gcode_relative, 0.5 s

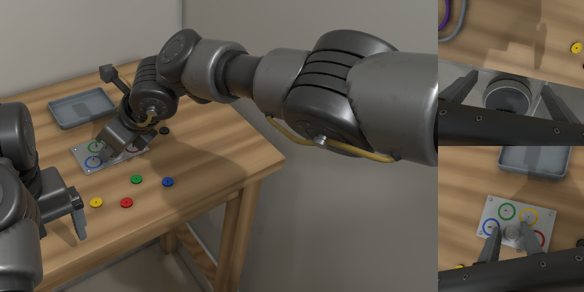R 774 -84 18, 45 23 -86, 45 -89 0, 34. L 603 99 59, 0 0 -100, 0 -100 0, 110. Camera 228 105 574, 56 -45 -69, -57 -82 8

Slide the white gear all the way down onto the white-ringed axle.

T1 G91 G1 X0.3 Y1.2 Z27.0
